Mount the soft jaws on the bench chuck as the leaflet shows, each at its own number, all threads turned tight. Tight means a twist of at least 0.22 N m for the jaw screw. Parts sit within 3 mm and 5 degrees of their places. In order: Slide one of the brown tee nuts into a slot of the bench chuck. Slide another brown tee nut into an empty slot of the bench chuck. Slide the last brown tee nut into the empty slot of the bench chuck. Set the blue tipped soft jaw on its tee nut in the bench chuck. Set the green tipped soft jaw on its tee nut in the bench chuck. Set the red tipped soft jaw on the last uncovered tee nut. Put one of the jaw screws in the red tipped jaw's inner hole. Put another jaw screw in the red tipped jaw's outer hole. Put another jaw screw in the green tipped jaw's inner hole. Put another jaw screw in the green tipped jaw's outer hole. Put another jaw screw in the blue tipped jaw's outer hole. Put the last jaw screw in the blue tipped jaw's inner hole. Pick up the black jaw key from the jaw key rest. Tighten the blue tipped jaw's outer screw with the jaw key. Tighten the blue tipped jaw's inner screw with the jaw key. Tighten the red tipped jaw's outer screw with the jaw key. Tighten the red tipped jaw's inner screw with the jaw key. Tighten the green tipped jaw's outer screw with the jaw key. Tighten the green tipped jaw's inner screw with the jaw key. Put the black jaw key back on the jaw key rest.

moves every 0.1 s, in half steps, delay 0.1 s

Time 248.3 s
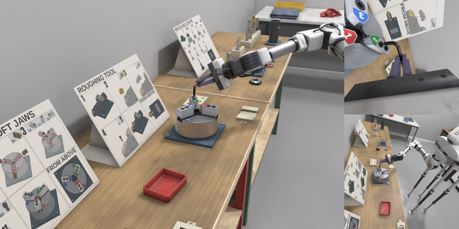C526 R526625589424550540457414527007e654583599

R502458500
R500476500
hold
hold
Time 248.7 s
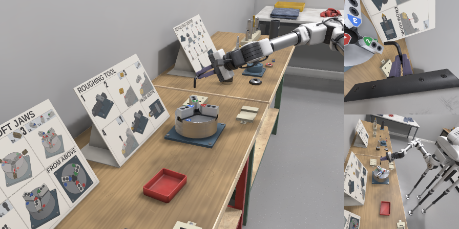C526 R526618589424550540457414527007e655577598

hold
R500498498e499476494
Re497462490
hold
hold
